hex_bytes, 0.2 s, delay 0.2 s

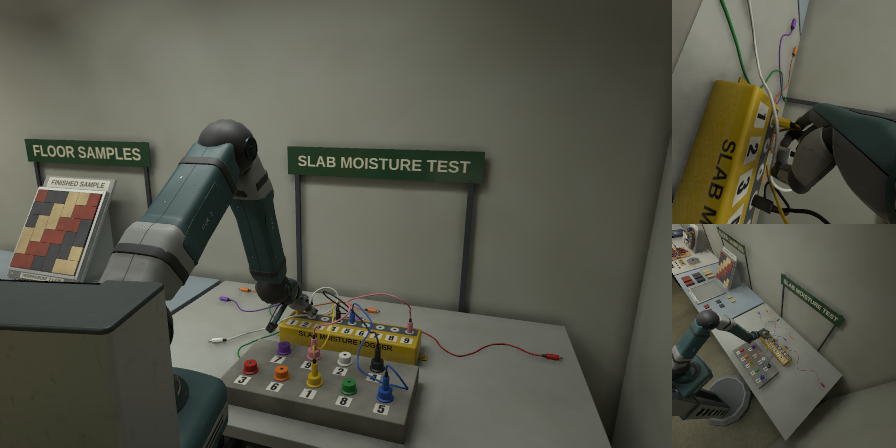R -60 520 1085, 68 63 38, -46 -4 89, 2, tips 17 35 107, 18 58 110, 6 46 62. Base. Camera 597, 0 25 97, 100 0 0

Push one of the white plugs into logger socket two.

80A7FA80A800800800FFF800800800800800800800800800800800800
